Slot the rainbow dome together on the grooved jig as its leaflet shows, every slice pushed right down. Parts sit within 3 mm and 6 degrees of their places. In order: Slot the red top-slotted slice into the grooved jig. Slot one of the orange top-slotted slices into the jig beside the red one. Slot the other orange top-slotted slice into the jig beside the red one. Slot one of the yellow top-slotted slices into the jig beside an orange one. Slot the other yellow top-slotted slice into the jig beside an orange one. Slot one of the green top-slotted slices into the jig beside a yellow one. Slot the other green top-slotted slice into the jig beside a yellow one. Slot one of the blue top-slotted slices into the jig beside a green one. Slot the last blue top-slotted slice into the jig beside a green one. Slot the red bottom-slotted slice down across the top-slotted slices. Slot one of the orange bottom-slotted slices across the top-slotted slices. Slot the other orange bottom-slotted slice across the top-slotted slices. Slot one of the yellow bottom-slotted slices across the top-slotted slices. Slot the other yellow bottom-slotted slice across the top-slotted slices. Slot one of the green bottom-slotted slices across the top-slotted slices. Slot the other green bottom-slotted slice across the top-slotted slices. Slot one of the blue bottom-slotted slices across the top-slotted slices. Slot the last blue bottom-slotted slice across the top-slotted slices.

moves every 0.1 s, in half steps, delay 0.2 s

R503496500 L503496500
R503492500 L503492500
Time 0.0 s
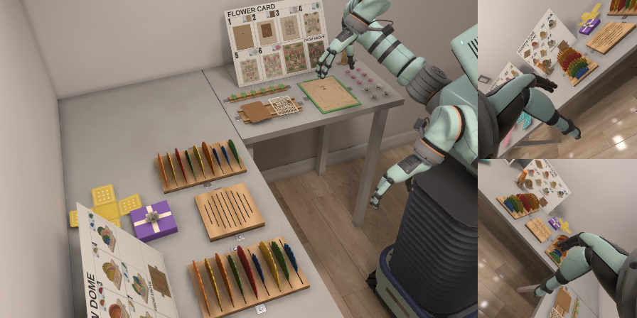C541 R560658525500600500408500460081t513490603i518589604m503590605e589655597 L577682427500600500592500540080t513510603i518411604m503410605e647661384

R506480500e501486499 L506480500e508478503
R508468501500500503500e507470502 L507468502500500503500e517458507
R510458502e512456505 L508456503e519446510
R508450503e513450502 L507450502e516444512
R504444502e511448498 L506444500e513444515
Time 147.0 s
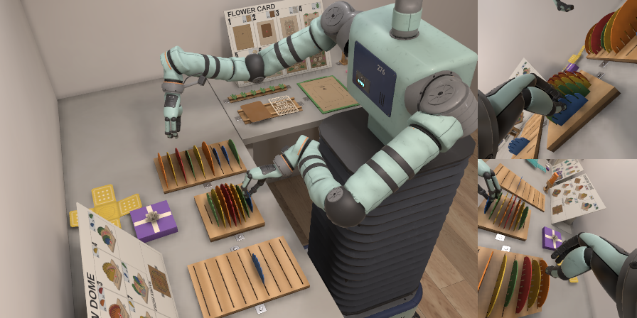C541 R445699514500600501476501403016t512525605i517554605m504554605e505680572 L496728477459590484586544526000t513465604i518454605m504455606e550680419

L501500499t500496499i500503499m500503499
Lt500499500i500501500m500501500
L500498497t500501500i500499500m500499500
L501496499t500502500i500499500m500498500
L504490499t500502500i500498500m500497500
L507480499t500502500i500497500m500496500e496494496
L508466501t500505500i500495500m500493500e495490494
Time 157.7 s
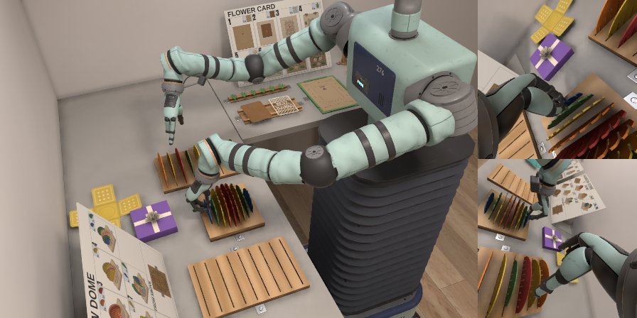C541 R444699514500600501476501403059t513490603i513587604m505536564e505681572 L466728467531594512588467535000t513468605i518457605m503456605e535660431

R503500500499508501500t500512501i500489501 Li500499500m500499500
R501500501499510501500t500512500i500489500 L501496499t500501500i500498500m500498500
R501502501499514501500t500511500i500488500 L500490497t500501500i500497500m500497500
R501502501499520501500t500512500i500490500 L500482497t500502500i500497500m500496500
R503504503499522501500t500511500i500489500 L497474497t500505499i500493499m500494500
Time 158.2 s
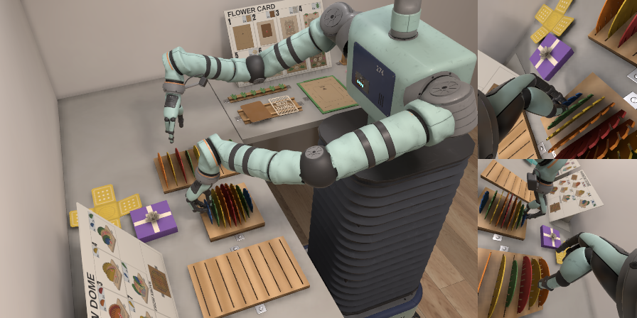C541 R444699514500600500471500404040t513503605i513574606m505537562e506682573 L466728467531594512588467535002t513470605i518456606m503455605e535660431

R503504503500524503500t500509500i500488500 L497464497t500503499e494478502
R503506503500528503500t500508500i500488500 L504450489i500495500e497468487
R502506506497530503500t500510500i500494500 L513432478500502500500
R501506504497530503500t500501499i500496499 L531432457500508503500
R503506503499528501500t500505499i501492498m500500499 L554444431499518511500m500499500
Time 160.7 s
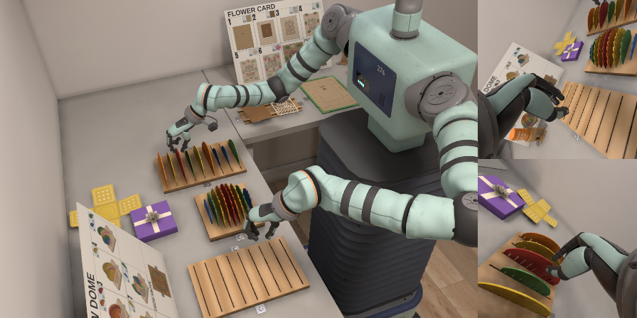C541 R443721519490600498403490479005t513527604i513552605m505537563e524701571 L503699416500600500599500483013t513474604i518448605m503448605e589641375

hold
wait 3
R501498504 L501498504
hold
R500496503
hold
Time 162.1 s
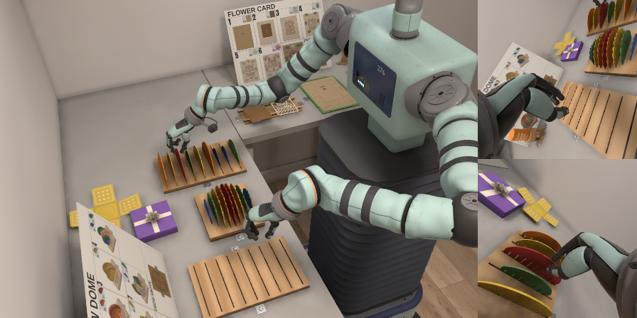C541 R443722520490599498403490479002t512529604i513549605m505537563e524701572 L503699417500600500599500483013t513474604i518448605m503448605e589641375

Rt500504500i501496500
Rt500504500i501495500
Rt500502500i500497500
Rt500503499i500495498m500500499
Rt501505498i501494497m500500497
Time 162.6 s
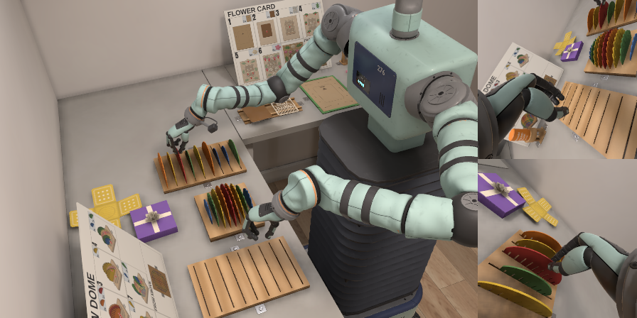C541 R443722520490599498403490479000t513533605i514545606m505537563e524701572 L503699417500600500599500483013t513474604i518448605m503448605e589641375

R501496501t501507498i501494498
R501484501t501508498i501493498m500500497
R501468501m500500497
R503444500
R503420500m500500497
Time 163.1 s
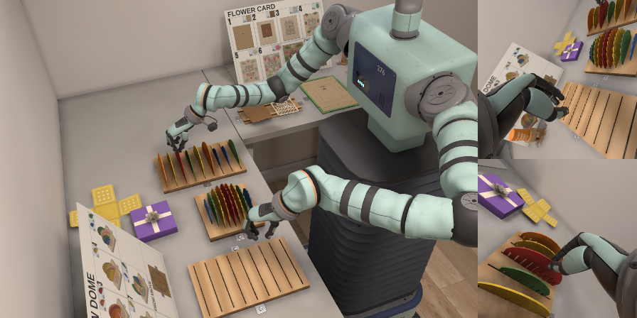C541 R442720520490599498403490479000t513534605i514544606m505537559e524701571 L503699417500600500599500483013t513474604i518448605m503448605e589641375

R506402498500496500500
R511392488500488500500
R525418470500472500500
R538452453500456500500
R543476446500448500500
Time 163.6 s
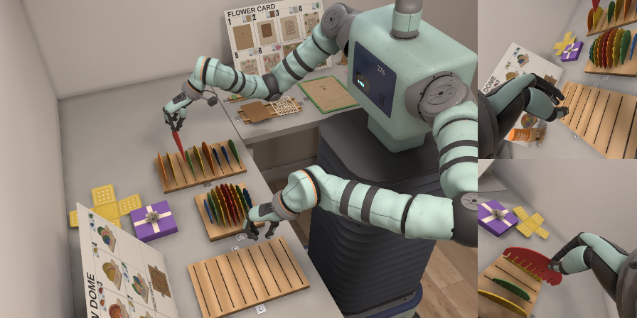C541 R444696517490599497405489472000t513534605i514544606m505537556e518696567 L503699417500600500599500483013t513474604i518448605m503448605e589641375

R545490445499446499500
R546498443499446499500
R545500442499446499500
R543498443499446499500
R543498443497446500500
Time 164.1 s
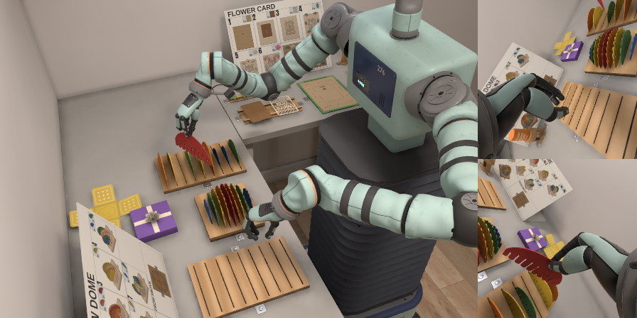C541 R456692502493599493429490430000t513534605i514544606m505537556e516694565 L503699417500600500599500483013t513474604i518448605m503448605e589641375

R545498445497446500500
R545498445499446499500
R543498443499446499500
R543498443499448499500
R542498447499452499500e493488458
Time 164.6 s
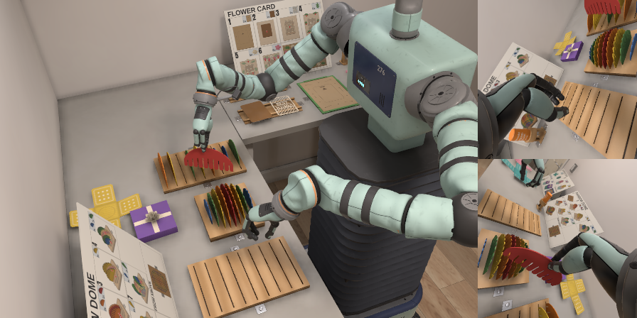C541 R468692486497599490473489404000t513534605i514544606m505537556e513691561 L503699417500600500599500483013t513474604i518448605m503448605e589641375

R535498455497458500500
R531502462497464500500
R526506472500472500500
R515512484500482500500
R509516492500490500500
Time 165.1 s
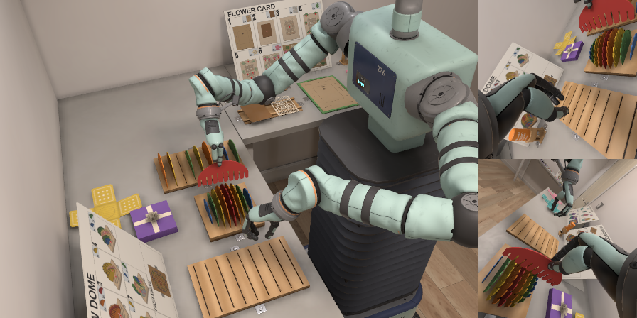C541 R478693473502599489513488402000t513534605i514544606m505537556e511688551 L503699416500600500599500483013t513474604i518448605m503448605e589641375

R506510498
hold
hold
R501496504
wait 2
R500510503500498497500
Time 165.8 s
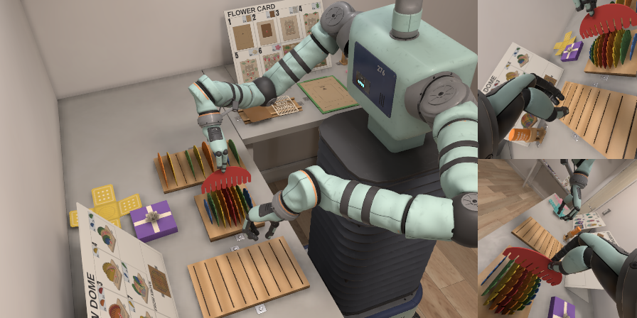C541 R480696471503599489520489403000t513534605i514544606m505537556e511688548 L503699417500600500599500483013t513474604i518448605m503448605e589641375

R498524504502496496500
R498524504501498499500
R500518503
R501508501
hold
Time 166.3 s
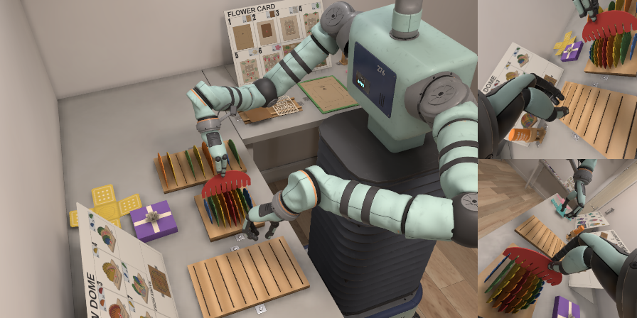C541 R479701471505599490521489403000t513534605i514544606m505537556e512689548 L503699417500600500599500483013t513474604i518448605m503448605e589641375

hold
R501508501
R501518501
R504522502503500500500e499502508
R504524502e498500510
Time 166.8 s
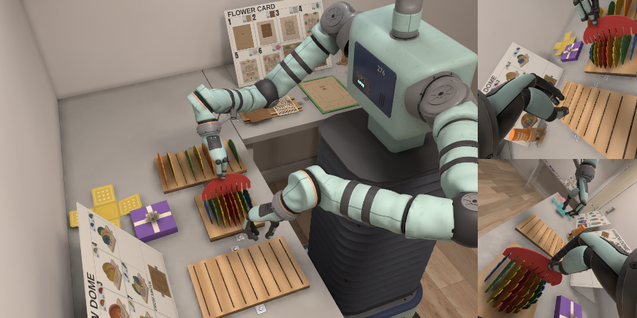C541 R479704471505599490521489403000t513534605i514544606m505537556e513690548 L503699417500600500599500483013t513474604i518448605m503448605e589641375

R500520503
R500514503
R503512503
R503510503
R501506501
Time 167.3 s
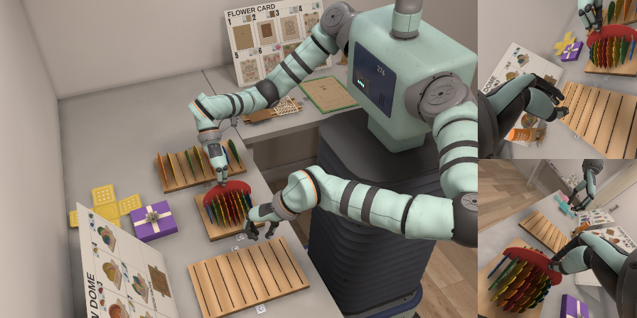C541 R479710471505600492521491403000t513534605i514544606m505537556e514691549 L503699417500600500599500483013t513474604i518448605m503448605e589641375

R501500501
hold
hold
hold
R503506503499502501500
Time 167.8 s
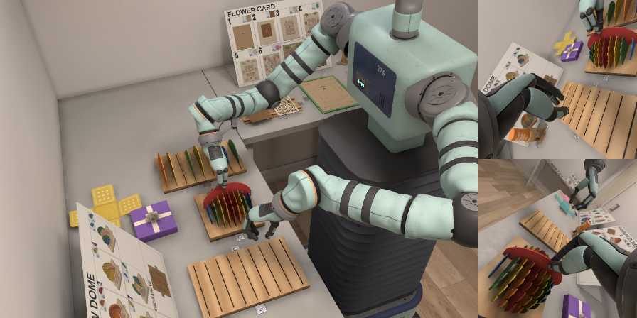C541 R479711471505600492521491403000t513534605i514544606m505537556e514692549 L503699417500600500599500483013t513474604i518448605m503448605e589641375

R503516503
R501520504499500501500
R501520504499500501500
R503518503
R501514501
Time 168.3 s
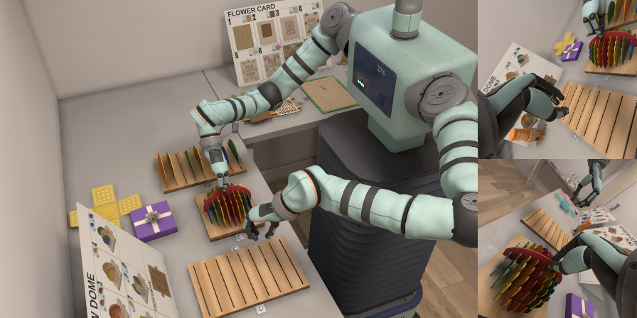C541 R479716471504599491520490403000t513534605i514544606m505537556e516693550 L503699417500600500599500483013t513474604i518448605m503448605e589641375

R501506501e498498504
hold
hold
Rt501505498i501495498m500500499
R501496501t500502499i500498499m500500499
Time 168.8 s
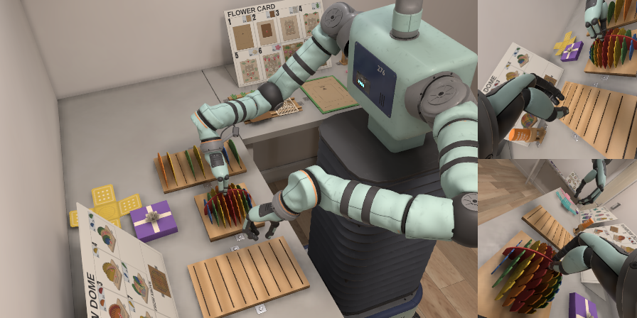C541 R479718471503599490520490403000t512534605i514544606m505537556e517694551 L503699417500600500599500483013t513474604i518448605m503448605e589641375

Rt500499500i500501500m500500501
R503494503t500499500i500501500m500500501
R501486504t500498500i500502500
R501478504t500497500i500502500
R501468501t500495500i499506500m500500501
R500462506499504501500t500495500i499506500m500500502
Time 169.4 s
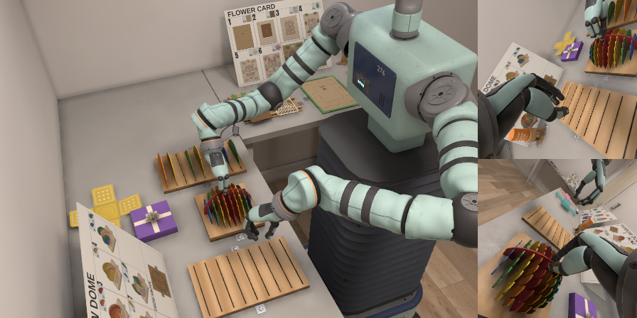C541 R479717471504599490520490403000t512532605i514546606m505537556e516694551 L503699417500600500599500483013t513474604i518448605m503448605e589641375

R496464522499516501500m500501503
R493472541500530500500i500502500m500501503
R488484556500542500500m500500502
R486494566500550500500m500500502
R484500567500552500500e532528549
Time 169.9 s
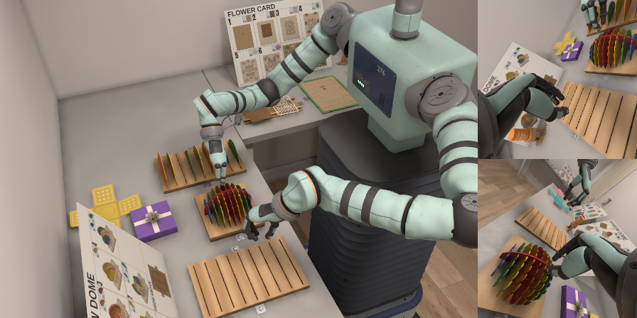C541 R478709475502599490508490401005t512527605i513552606m505538559e515693556 L503699416500600500599500483013t513474604i518448605m503448605e589641375

R484500567500552500500e533526540
R484500567500552500500m500500501e532522539
R485500564500552500500e532520533
R485500564500552500500m500499501e529518527
R484500567501554501500e530516522
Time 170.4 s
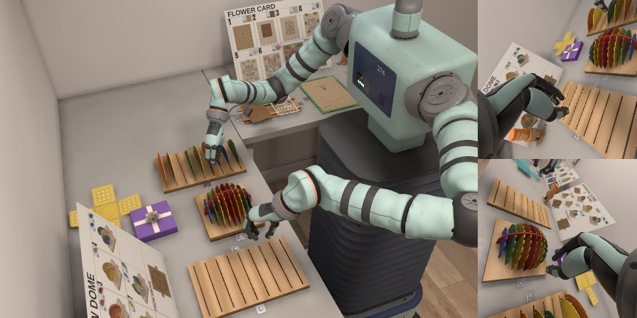C541 R473709493497599490459489409006t512527605i513552606m505538561e523701570 L503699417500600500599500483013t513474604i518448605m503448605e589641375

R484498567503554500500e529514515
R486498566501552499500e526514509
R485500564501552501500
R485502561501552501500
R485512559503548500500
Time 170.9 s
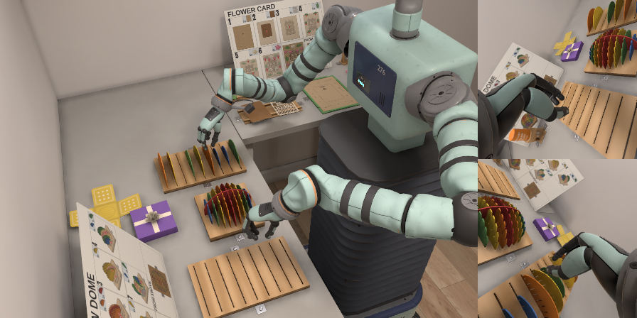C541 R468709512492599493420490441005t512527605i513552606m505537562e532705576 L503699417500600500599500483013t513474604i518448605m503448605e589641375

R487522552503542500500
R494538535501528501500
R499550517500514500500
R501544507
R501530504
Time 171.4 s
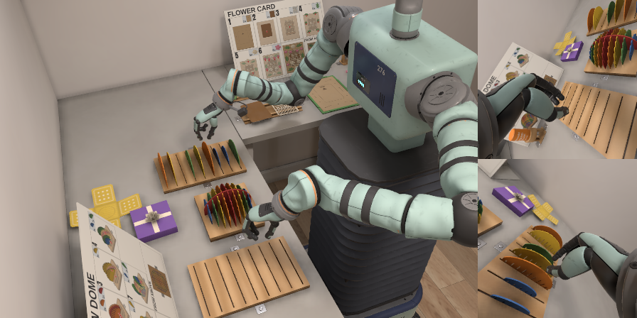C541 R464715526490599497403489478005t512527605i513552606m505537562e539709577 L503699417500600500599500483013t513474604i518448605m503448605e589641375

R501514501
hold
hold
hold
Rt500506500i500494500
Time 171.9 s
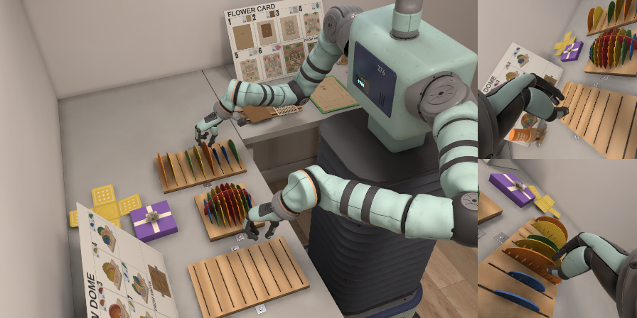C541 R464722527490599497403490480005t512527605i513552606m505537562e542710579 L503699417500600500599500483013t513474604i518448605m503448605e589641375

hold
Ri501493500
Rt500506500i501493499
R501490501t501503500i501496499
R501476501t501505498i501494498m500500499
R501456501t501507497i501493497m500500497
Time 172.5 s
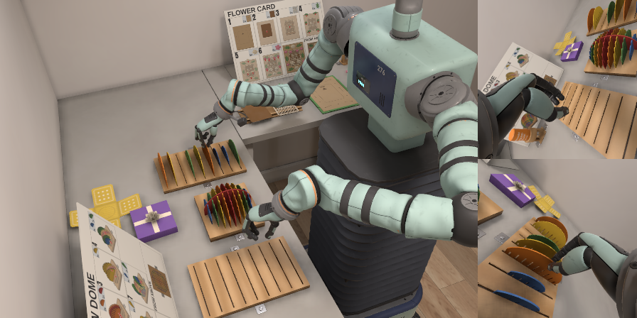C541 R464722527490599497403490480000t512533605i514545606m505537562e542710579 L503699417500600500599500483013t513474604i518448605m503448605e589641375

R500432500t501507497i501492497
R502410496500498500500i501493498m500500497
R505392490500492500500m500500497e447480458
R507404478501480501500
R512438460501462501500
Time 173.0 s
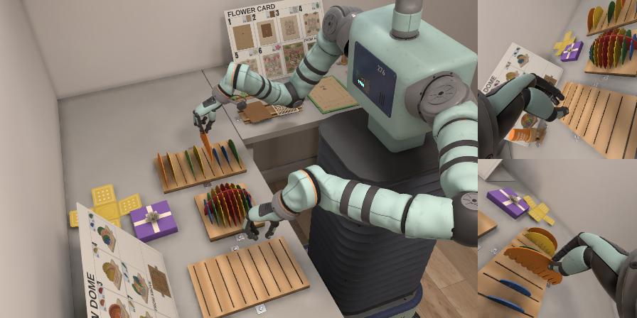C541 R464705526490599497403489479000t513534604i514544606m505537558e537708574 L503699417500600500599500483013t513474604i518448605m503448605e589641375

R516468446500450500500m500500498
R518488442499446499500
R518496442499446499500
R516496443500446500500
R516498443500446500500e483488483
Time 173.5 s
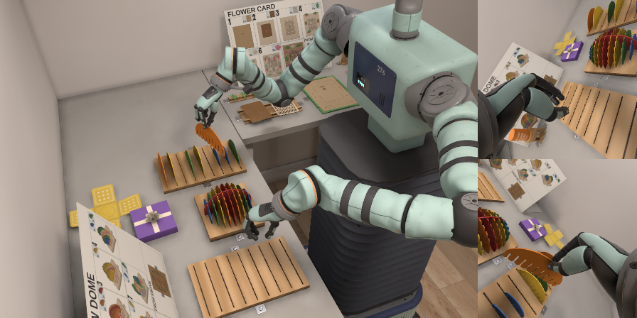C541 R468693513491599493420489442000t513534604i514544606m505537555e526703568 L503699417500600500599500483013t513474604i518448605m503448605e589641375

R518498442497448500500
R518498442497448500500
R518498442499446499500
R516498443499446499500e477480465
R516498443499448501500e479480458
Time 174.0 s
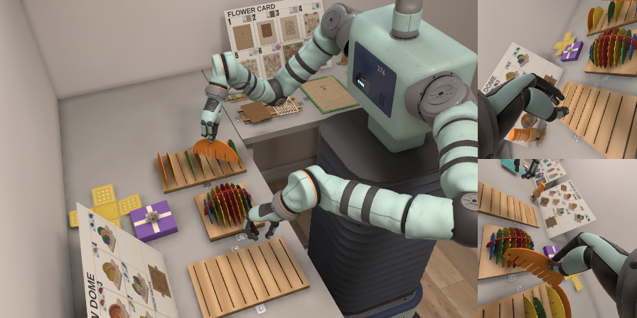C541 R472693496496599490459489410000t513534604i514544606m505537555e521699564 L503699417500600500599500483013t513474604i518448605m503448605e589641375

R516498443499450501500e477476459
R514496450497454500500e478474460
R514498458499460499500e484478464
R512504465500468500500
R509510476499478501500
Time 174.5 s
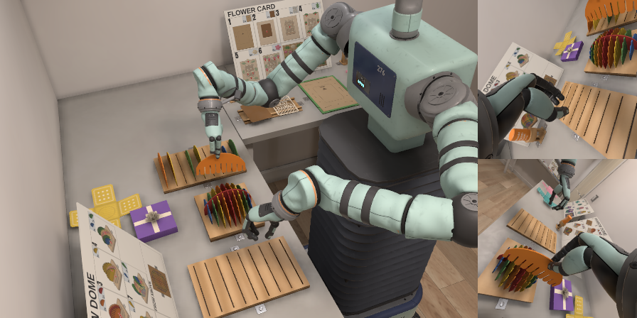C541 R477693480501599489505489401000t513534604i514544606m505537555e515693553 L503699417500600500599500483013t513474604i518448605m503448605e589641375

R505514488499488501500e499496493
R504512496500494500500e499498501
R501504501
R500500503
hold
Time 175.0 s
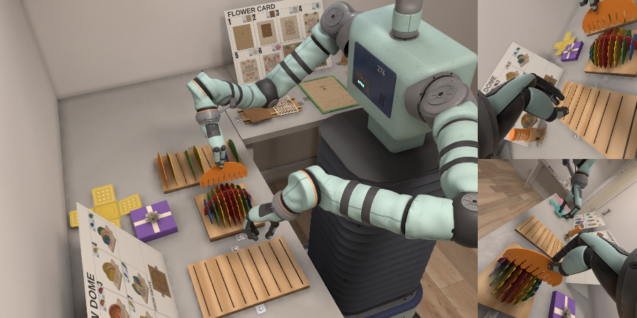C541 R478697475503599489521489403000t513534604i514544606m505537555e513690549 L503699417500600500599500483013t513474604i518448605m503448605e589641375

hold
R501502501497500497500
R501508499496500493500
R500514497496500493500e500500503
R499520499496500496500e498498513
R501520501497500497500e501502510
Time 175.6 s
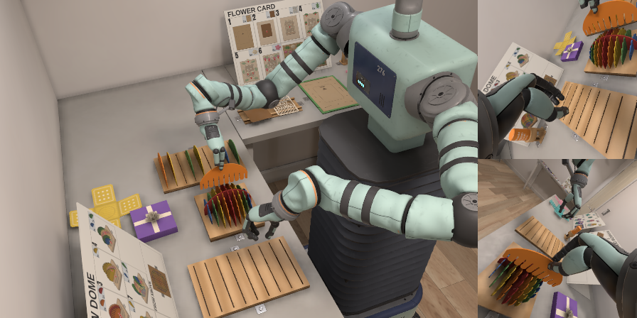C541 R478698475506599488520487403000t513534604i514544606m505537555e513691549 L503699417500600500599500483013t513474604i518448605m503448605e589641375

R503514503
hold
R501498501
hold
hold
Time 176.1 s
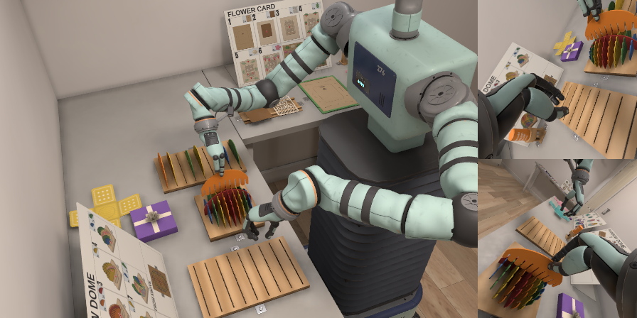C541 R478703474508599486520485403000t513534604i514544606m505537555e514691550 L503699417500600500599500483013t513474604i518448605m503448605e589641375

R501510504497502500500
R500524506493502498500
R501534507492500497500
R502536506493500498500
R501532504493500501500e509510510
R501528501e503506513
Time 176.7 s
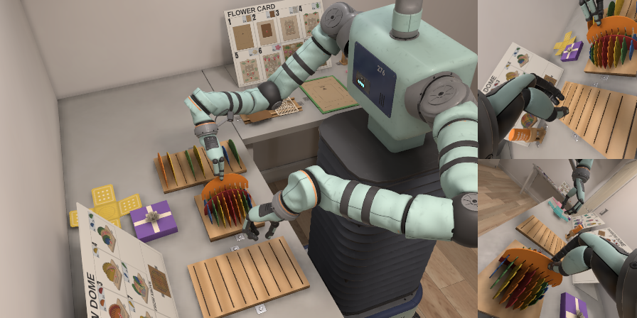C541 R478708475510598482519481404000t513534604i514544606m505537555e516694551 L503699417500600500599500483013t513474604i518448605m503448605e589641375

R501524501496500501500
R501522501
R503518503497500503500
R504514502t500505499
R503506500
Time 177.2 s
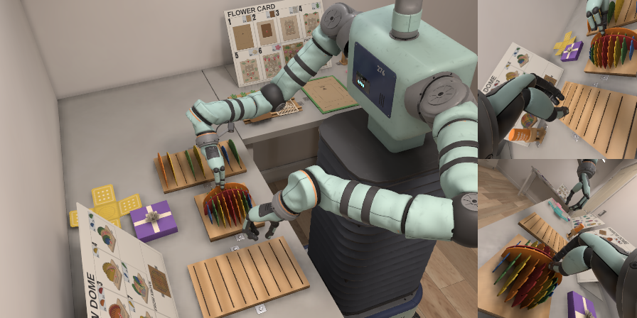C541 R478717475509597478519476405000t513535604i514543605m505537555e519697553 L503699417500600500599500483013t513474604i518448605m503448605e589641375

R501500501
hold
R500500503
Rt501505498i501494498
R501498501t500501499i500498499
R501496501t500499500i500501500
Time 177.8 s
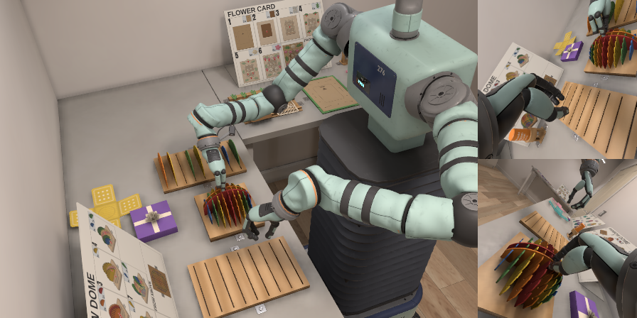C541 R478719474508597477519476405000t512534604i514544606m505537555e520698553 L503699417500600500599500483013t513474604i518448605m503448605e589641375

R500496503t500498500
R501494504t500498500i500501500
R500486506t500497500i500502500
R501478507t500495500i499507500m500500501
R499468508t500495500i499508499m500500502
